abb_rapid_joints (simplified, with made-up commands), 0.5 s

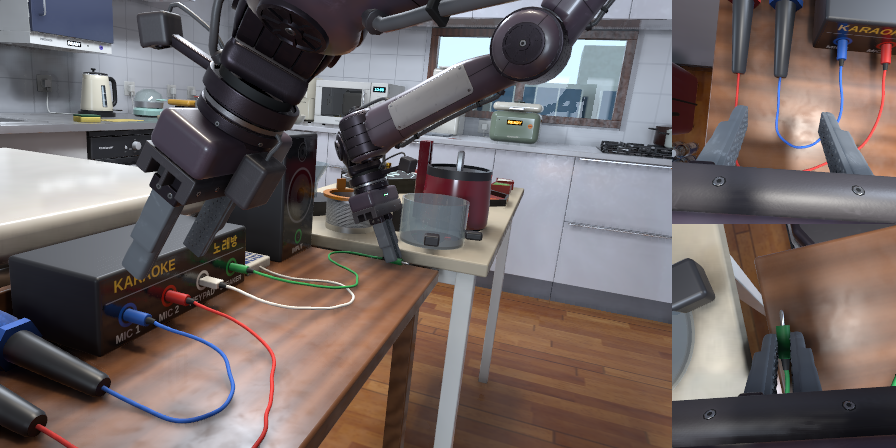R joints 28 5 9 36 49 -89 129, 419 -349 17, -42 6 -90, 15 99 0, 10. L joints -7 35 -22 111 -25 -60 60, 463 202 156, 50 -1 -87, -2 -100 0, 60. Torso joints 865. Base. Camera 196 529 283, 35 -91 -23, -93 -37 7
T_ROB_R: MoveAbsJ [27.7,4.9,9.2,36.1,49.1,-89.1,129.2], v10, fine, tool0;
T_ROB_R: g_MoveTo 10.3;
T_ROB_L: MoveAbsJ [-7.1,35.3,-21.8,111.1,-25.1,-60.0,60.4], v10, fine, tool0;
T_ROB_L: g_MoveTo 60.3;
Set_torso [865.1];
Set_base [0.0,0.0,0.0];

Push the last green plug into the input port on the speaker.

T_ROB_R: MoveAbsJ [11.2,-2.2,12.2,70.0,57.9,-84.4,119.5], v300, fine, tool0;
T_ROB_R: g_MoveTo 0.4;
T_ROB_L: MoveAbsJ [-7.1,35.3,-21.7,111.1,-25.2,-60.0,60.4], v10, fine, tool0;
Set_base [-0.1,0.0,0.0];
